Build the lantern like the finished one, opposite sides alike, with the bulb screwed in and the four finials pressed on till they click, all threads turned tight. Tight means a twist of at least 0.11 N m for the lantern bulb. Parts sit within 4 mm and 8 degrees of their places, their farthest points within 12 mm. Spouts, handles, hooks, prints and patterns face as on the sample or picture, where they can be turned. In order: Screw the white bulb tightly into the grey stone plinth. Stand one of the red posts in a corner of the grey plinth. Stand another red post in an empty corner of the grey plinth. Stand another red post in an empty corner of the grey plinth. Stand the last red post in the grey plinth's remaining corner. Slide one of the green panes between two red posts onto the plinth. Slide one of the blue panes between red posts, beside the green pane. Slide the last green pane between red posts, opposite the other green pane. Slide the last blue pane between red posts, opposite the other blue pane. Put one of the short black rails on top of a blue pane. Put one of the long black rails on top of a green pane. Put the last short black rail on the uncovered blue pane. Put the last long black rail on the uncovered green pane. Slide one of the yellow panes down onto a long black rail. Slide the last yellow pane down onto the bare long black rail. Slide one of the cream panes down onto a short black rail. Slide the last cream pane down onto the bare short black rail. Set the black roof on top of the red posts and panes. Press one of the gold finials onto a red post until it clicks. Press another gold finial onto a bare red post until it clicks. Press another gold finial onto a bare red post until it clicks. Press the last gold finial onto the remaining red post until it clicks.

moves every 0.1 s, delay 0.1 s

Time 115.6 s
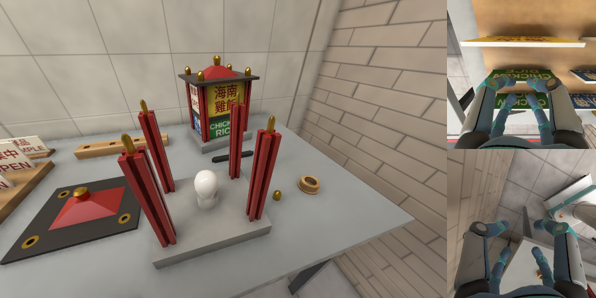C535 R621546276500600501400500507055t500466623i534500623m500534623r466500623e641456216 L323554277500600500547500589028t500521623i521500623m500480623r479500623e356446243 E515535

L500516499e500506519
L500508499
hold
L500499500500500500500
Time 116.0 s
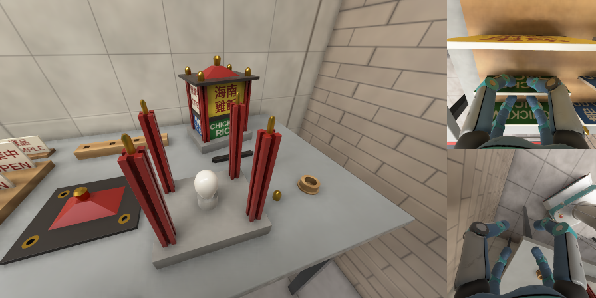C535 R621546276500600501400500507055t500466623i534500623m500534623r466500623e641456216 L323560277500600500547500588028t500521623i521500623m500480623r479500623e356448248 E515535

Lt500495500i495500500m500504501r503500501
Lt500494500r504500501
Lt500494500i495500500m500505500r505500500
Lt500494500i494500500m500506500r506500500
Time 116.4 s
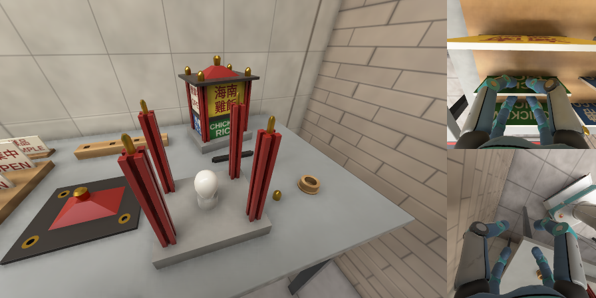C535 R621546276500600501400500507055t500466623i534500623m500534623r466500623e641456216 L323560277500600500547500588020t500516624i518500623m500482624r481500624e356448248 E515535

Lt500494500i494500500m500506500r506500500
Lt500494500i494500500m500506500r506500500
Lt500494499i494500499m500507499r506500499
Lt500499499i494500499m500503499
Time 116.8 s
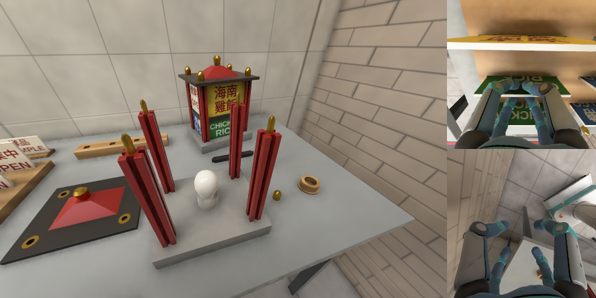C535 R621546276500600501400500507055t500466623i534500623m500534623r466500623e641456216 L323560277500600500547500588009t500510624i512500624m500488624r487500624e356448248 E515535

Lt500498499i497500500m500503499r502500499
Lt500494497i494500497m500508496r507500496
Lt500490495i490500493m500513493r512500493
Lt500489494i486500491m500516491r515500492
hold
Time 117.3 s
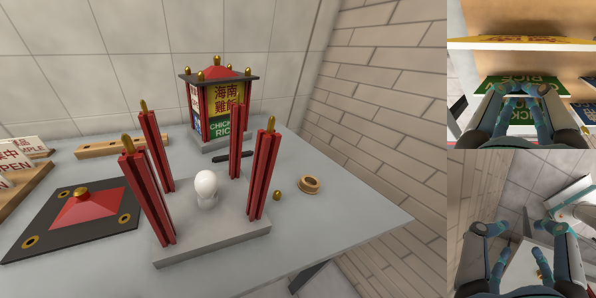C535 R621546276500600501400500507055t500466623i534500623m500534623r466500623e641456216 L323560277500600500547500588006t500508623i509500623m500489624r489500623e356448248 E515535

Li488500494
hold
Li488500493
hold
L500497499
